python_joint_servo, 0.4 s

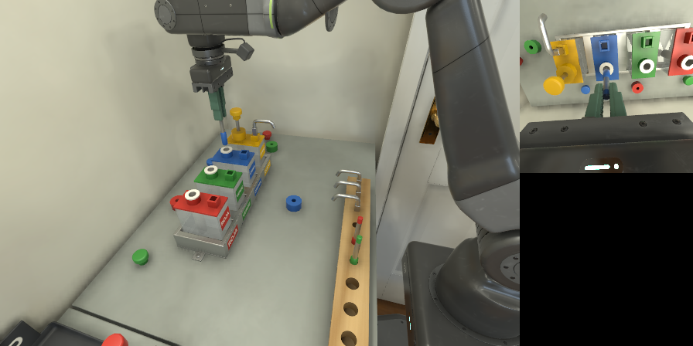R joints 9 40 50 0 90 -10, 644 -160 241, 0 -1 -100, -1 100 -1, 9. Torso joints 454. Base. Camera 342 376 516, 29 -74 -61, -95 -32 -7
arm.servo_j([0.157, 0.703, 0.866, -0.009, 1.570, -0.167])
arm.gripper.move(0.009)
torso.move(0.454)
base.move(0.000, 0.000, 0.000)

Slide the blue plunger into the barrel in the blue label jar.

arm.servo_j([0.162, 0.714, 0.906, -0.001, 1.525, -0.172])
arm.gripper.move(0.000)
